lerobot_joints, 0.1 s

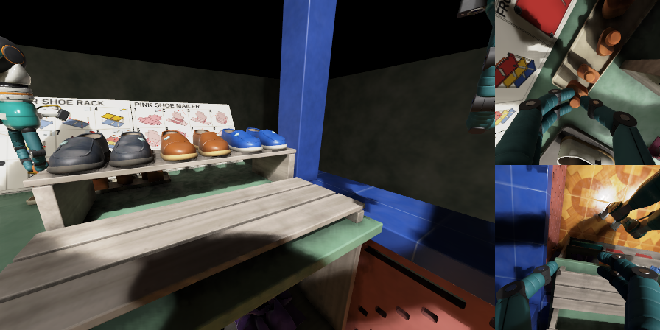R joints 147 94 -107 131 -67 82 109, 376 -252 204, 0 1 -100, -68 74 1, 59, tips 0 -39 146, 12 37 147, -12 37 147. L joints 94 77 -67 58 -87 84 -118, 605 509 90, 6 3 -100, -50 -86 -6, 8, tips 0 12 145, 12 -12 146, -12 -14 146. Torso joints 389. Base. Head 0 15. Camera 190 0 203, 97 0 -26, 0 -100 0
{"right_j1.pos": 147.0, "right_j2.pos": 93.9, "right_j3.pos": -107.0, "right_j4.pos": 131.2, "right_j5.pos": -67.3, "right_j6.pos": 82.0, "right_j7.pos": 108.8, "right_grip.pos": 47, "right_thumb_x.pos": 0.0, "right_thumb_y.pos": -38.7, "right_thumb_z.pos": 145.9, "right_index_x.pos": 11.5, "right_index_y.pos": 37.5, "right_index_z.pos": 146.6, "right_middle_x.pos": -11.5, "right_middle_y.pos": 37.2, "right_middle_z.pos": 146.5, "left_j1.pos": 93.6, "left_j2.pos": 77.5, "left_j3.pos": -67.4, "left_j4.pos": 57.9, "left_j5.pos": -87.3, "left_j6.pos": 83.7, "left_j7.pos": -117.8, "left_grip.pos": 6, "left_thumb_x.pos": 0.0, "left_thumb_y.pos": 11.7, "left_thumb_z.pos": 144.8, "left_index_x.pos": 11.5, "left_index_y.pos": -12.5, "left_index_z.pos": 146.0, "left_middle_x.pos": -11.5, "left_middle_y.pos": -14.2, "left_middle_z.pos": 146.0, "t1.pos": 389.2, "forward.pos": 0.0, "left.pos": 0.0, "turn_left.pos": 0.0, "pan.pos": 0.0, "tilt.pos": 15.0}

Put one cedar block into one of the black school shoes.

{"right_j1.pos": 147.0, "right_j2.pos": 93.9, "right_j3.pos": -107.0, "right_j4.pos": 131.2, "right_j5.pos": -67.3, "right_j6.pos": 82.0, "right_j7.pos": 108.8, "right_grip.pos": 47, "right_thumb_x.pos": 0.0, "right_thumb_y.pos": -38.4, "right_thumb_z.pos": 145.8, "right_index_x.pos": 11.5, "right_index_y.pos": 38.1, "right_index_z.pos": 146.6, "right_middle_x.pos": -11.5, "right_middle_y.pos": 36.9, "right_middle_z.pos": 146.6, "left_j1.pos": 98.8, "left_j2.pos": 78.9, "left_j3.pos": -66.4, "left_j4.pos": 59.9, "left_j5.pos": -87.8, "left_j6.pos": 90.0, "left_j7.pos": -115.3, "left_grip.pos": 0, "left_thumb_x.pos": 0.0, "left_thumb_y.pos": 5.3, "left_thumb_z.pos": 142.5, "left_index_x.pos": 11.5, "left_index_y.pos": -7.9, "left_index_z.pos": 144.5, "left_middle_x.pos": -11.5, "left_middle_y.pos": -8.7, "left_middle_z.pos": 144.4, "t1.pos": 389.3, "forward.pos": 0.0, "left.pos": 0.0, "turn_left.pos": 0.0, "pan.pos": 0.0, "tilt.pos": 15.1}
